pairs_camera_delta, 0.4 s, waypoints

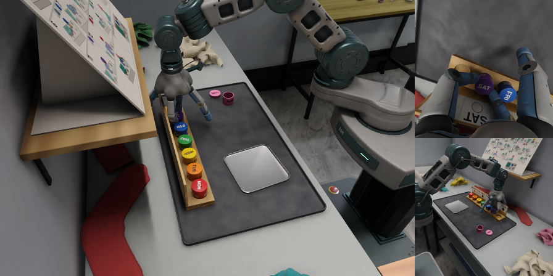R -94 -73 944, 1 73 68, -12 68 -72, 32, tips 0 -25 157, 97 0 156, 0 26 156, -97 0 156. Base. Camera 650, -1 -73 -69

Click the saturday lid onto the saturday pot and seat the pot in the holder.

position x=+0 y=+0 z=+0 rotation rx=+0.0 ry=+0.3 rz=+0.4 grip=-5 thumb thumb_x=+0 thumb_y=-1 thumb_z=+0 index index_x=+0 index_y=+0 index_z=+0 middle middle_x=+0 middle_y=+1 middle_z=+0 ring ring_x=+0 ring_y=+0 ring_z=+0
